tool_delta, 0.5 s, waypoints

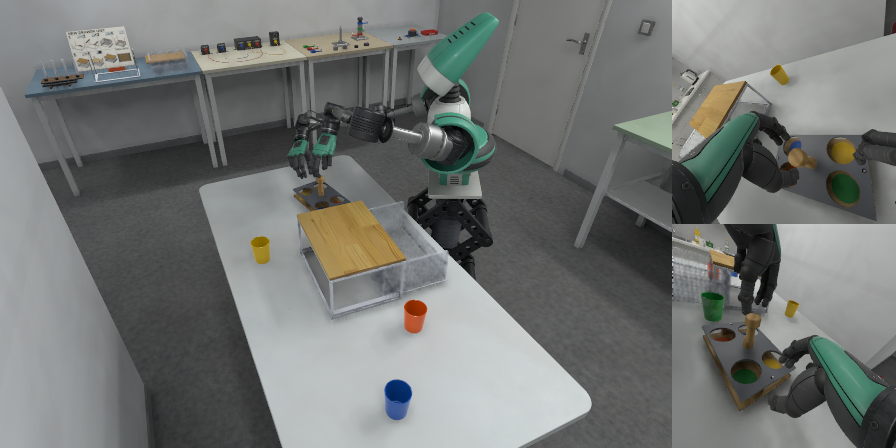R -134 854 1521, 23 90 -36, -37 -26 -89, 50, tips 15 14 124, 24 80 125, 7 79 125, -10 41 66, -21 39 60. L -73 783 1414, -1 100 1, 38 0 92, 45, tips 15 -17 124, 24 -77 126, 7 -77 125, -10 -40 66, -21 -39 59. Base. Camera 930, -1 59 81, 100 2 0

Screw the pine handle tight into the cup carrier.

R500500501500500500499t500500500m500500500r500500501l500501499 L500500506501499495499t500500500i500501500m500501500r500500500l501499500 B500500500
